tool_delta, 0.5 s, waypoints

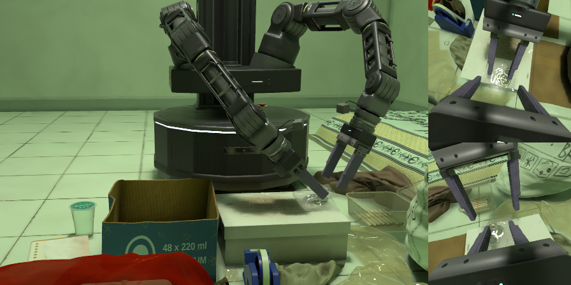R 273 371 1142, 70 71 8, 11 0 -99, 48. L 315 344 1151, -42 91 -5, -12 0 99, 96. Camera 511, 0 21 98, 100 -1 0

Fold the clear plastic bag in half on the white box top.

L497500529500500500500
